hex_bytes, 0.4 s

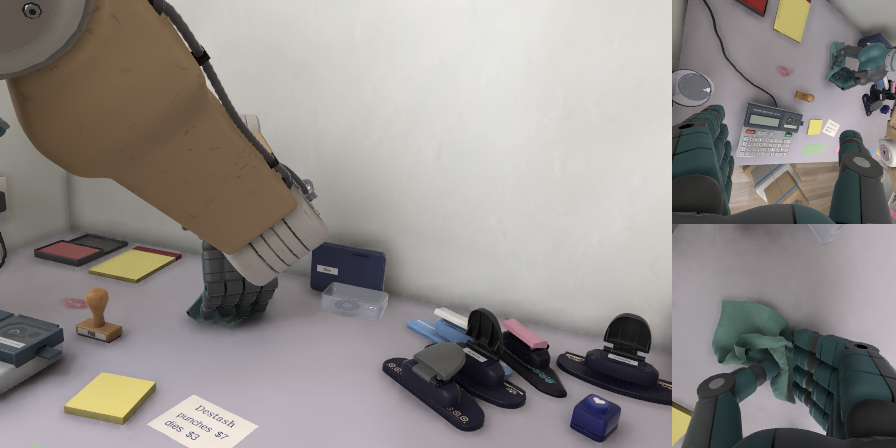R -149 401 856, 0 100 -3, 44 -2 -90, 19, tips 0 -20 174, 43 24 181, 14 24 181, -14 24 181, -43 24 181. L -528 156 736, 42 90 4, 91 -42 -2, 156, tips 0 97 180, 43 -93 183, 14 -93 183, -14 -93 183, -43 -93 183. Camera 426, 2 29 96, 100 -7 0

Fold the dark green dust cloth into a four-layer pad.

7FE82A815800800800DA480077E84080080180E80080180E80080180E80080180E7FC7FD7FD800800800000800800800800800800800800800800800800800800800
